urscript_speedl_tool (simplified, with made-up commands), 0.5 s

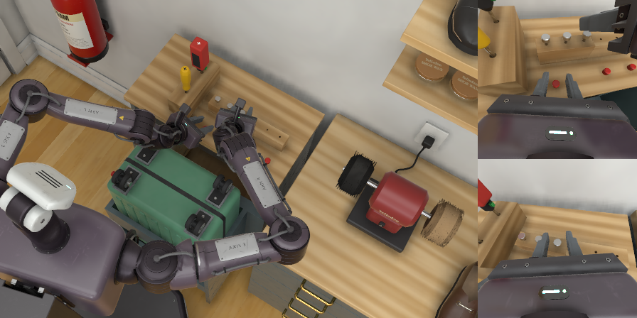R 60 1493 836, 24 58 78, 96 0 -29, 34. L -55 1545 811, 57 62 54, 68 0 -73, 34. Base. Camera 2448, 3 91 41, 100 -3 0

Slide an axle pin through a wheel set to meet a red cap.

right: speedl(in_tool([0.000, -0.001, 0.001, 0.00, 0.00, 0.00]), a=5)
right: rq_move(176)
left: speedl(in_tool([-0.003, 0.000, 0.003, 0.00, 0.00, 0.01]), a=5)
left: rq_move(177)
set_base([0.000, 0.000, 0.000])
